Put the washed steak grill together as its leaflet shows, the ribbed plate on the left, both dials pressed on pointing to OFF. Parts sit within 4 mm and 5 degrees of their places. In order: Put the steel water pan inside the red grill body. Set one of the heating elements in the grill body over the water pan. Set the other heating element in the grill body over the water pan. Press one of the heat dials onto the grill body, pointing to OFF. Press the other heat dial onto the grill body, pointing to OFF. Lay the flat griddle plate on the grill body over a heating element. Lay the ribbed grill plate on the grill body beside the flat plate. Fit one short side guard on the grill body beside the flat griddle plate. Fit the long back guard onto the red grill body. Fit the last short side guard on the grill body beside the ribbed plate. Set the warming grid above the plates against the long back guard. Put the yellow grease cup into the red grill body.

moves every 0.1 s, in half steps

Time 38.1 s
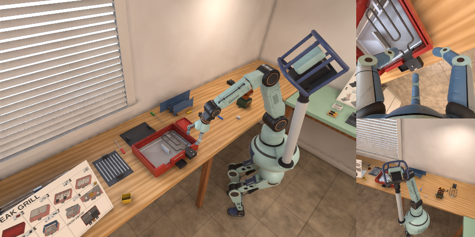C540 R537740497472596507585528455080t500452646i542524647m459524647e627639518

R503480592476566511500
R502482594476566511500
R500484595475566513500
R499486597476568511500
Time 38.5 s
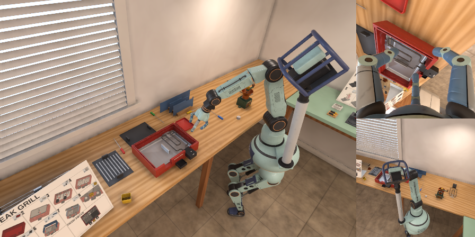C540 R537736517466594504549521416080t500452646i542524647m459524647e635635524

R498488599476568511500
R498492599477566509500
R498492589483558508500
R497494572488546507500
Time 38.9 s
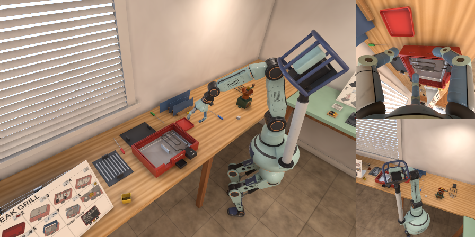C540 R536733538462592506502507400080t500452646i542524647m459524647e637635527

R497498548492530505500
R499500521496512502500
hold
hold
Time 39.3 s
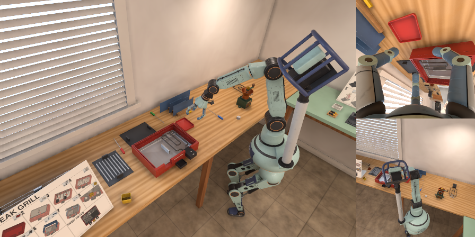C540 R536733545460591507488502401080t500452646i542524647m459524647e637635528

hold
B499498498
B498494494
B497490490
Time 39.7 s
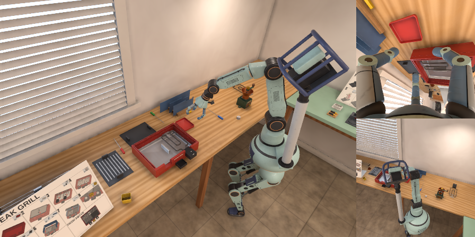C540 R536733546460591508487503401080t500452646i542524647m459524647e638635529

B496486486
B494482482
B493478479
B492475476
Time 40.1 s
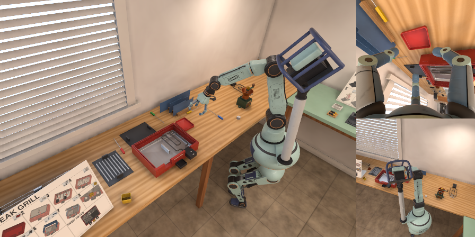C540 R541733560461591510482503402080t500452646i542524647m459524647e641635537

B491472473
B490469470
B489467468
B488466466
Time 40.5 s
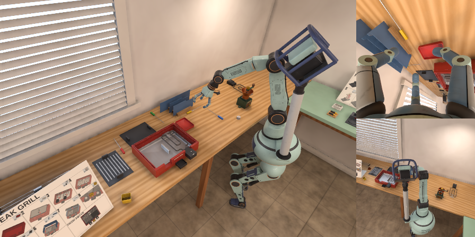C540 R551733583462592513473503404080t500452646i542524647m459524647e649635552

B487465465
B487464465
B487462464
B488463464
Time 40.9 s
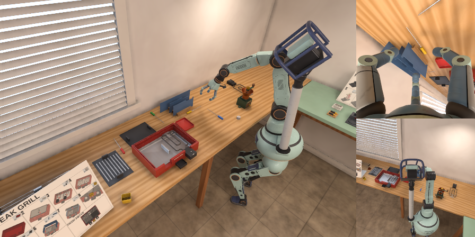C540 R567733609463591517463503407080t500452646i542524647m459524647e660635567

B488463463
B488465465
B488466467
B489468468
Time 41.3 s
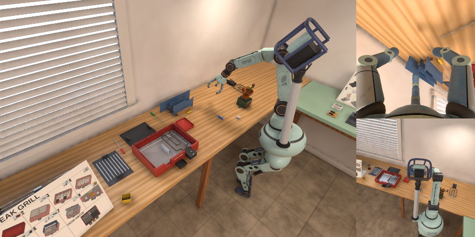C540 R584733633466592521453503412080t500452646i542524647m459524647e673635582

B490470471
B491473474
B492476477
B493479479
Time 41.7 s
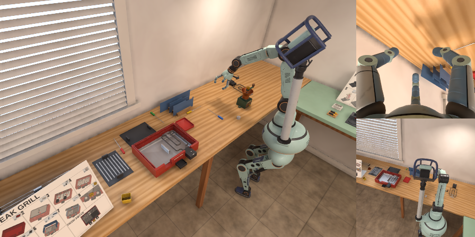C540 R600733651467591524446503416080t500452646i542524647m459524647e684635591

B495483483
B496487487
B497491491
B498495495
